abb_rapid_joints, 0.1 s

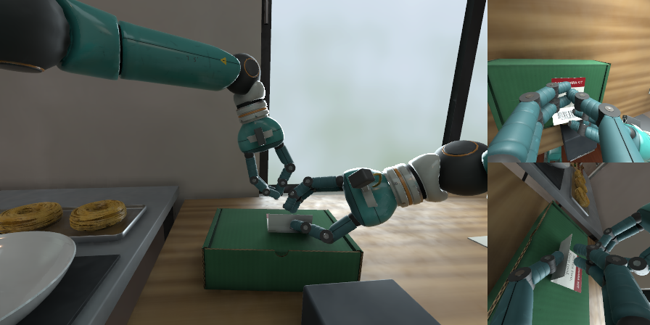R joints 63 25 -37 63 105 -60 -33, 569 63 111, 3 90 -43, 57 34 75, 14, tips 0 -16 145, 12 15 147, -12 15 147. L joints 92 41 -73 57 -79 73 -40, 630 112 132, 9 -29 -95, 28 -91 30, 0, tips 0 5 144, 12 -5 146, -12 -3 146. Torso joints 471. Base. Head 19 11. Camera 195 31 277, 93 32 -20, 33 -94 0
T_ROB_R: MoveAbsJ [62.9,24.7,-36.6,63.4,104.5,-60.1,-33.0], vmax, fine, tool0;
T_ROB_R: g_MoveTo 14.5;
T_ROB_R: Set_thumb [0.0,-16.5,145.2];
T_ROB_R: Set_index [11.5,15.2,146.5];
T_ROB_R: Set_middle [-11.5,14.9,146.6];
T_ROB_L: MoveAbsJ [92.1,40.6,-72.8,57.1,-79.3,73.3,-39.7], vmax, fine, tool0;
T_ROB_L: g_MoveTo 0.0;
T_ROB_L: Set_thumb [0.0,4.7,143.8];
T_ROB_L: Set_index [11.5,-4.9,146.0];
T_ROB_L: Set_middle [-11.5,-2.9,145.7];
Set_torso [471.0];
Set_base [0.0,0.0,0.0];
Set_head [19.2,11.3];

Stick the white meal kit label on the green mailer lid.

T_ROB_R: MoveAbsJ [62.8,24.8,-36.6,63.5,104.5,-60.0,-32.9], vmax, fine, tool0;
T_ROB_R: g_MoveTo 14.2;
T_ROB_R: Set_thumb [0.0,-15.8,145.0];
T_ROB_R: Set_index [11.5,15.6,146.4];
T_ROB_R: Set_middle [-11.5,14.8,146.6];
T_ROB_L: MoveAbsJ [92.1,40.5,-72.8,56.9,-79.3,73.4,-39.8], vmax, fine, tool0;
T_ROB_L: Set_thumb [0.0,4.1,143.6];
T_ROB_L: Set_index [11.5,-4.4,145.7];
T_ROB_L: Set_middle [-11.5,-3.0,146.2];
Set_base [0.1,-0.1,0.0];
